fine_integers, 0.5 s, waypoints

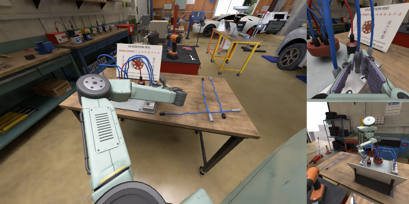R 759 -322 964, 96 8 -25, 9 -100 1, 16. Base. Head -29 41. Camera 229 -40 1352, 66 -36 -66, -48 -88 0
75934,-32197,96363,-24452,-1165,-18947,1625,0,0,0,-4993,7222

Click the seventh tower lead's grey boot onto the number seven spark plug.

76006,-32240,94455,-24579,-1190,-18808,6,18,13,0,-4983,7224
